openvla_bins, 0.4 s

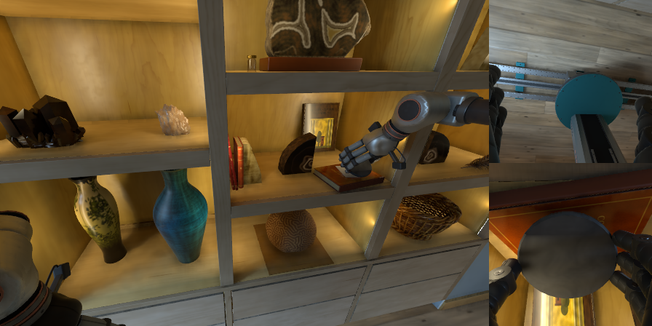R 379 -3 659, -14 52 84, -97 11 -23, 94, tips 0 -59 145, 23 48 146, 0 53 146, -23 48 146. L -295 335 351, 8 86 50, 96 -20 21, 126, tips 0 76 145, 23 -74 147, 0 -74 147, -23 -74 147. Base. Camera 1290, 0 -90 -43

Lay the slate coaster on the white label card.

124 128 142 129 130 129 161 128 128 128 128 128 128 128 128 128 128 128 128 128 128 128 128 128 128 255 128 128 128 128 128 128 128 128 128 128 128 128 128 128 128
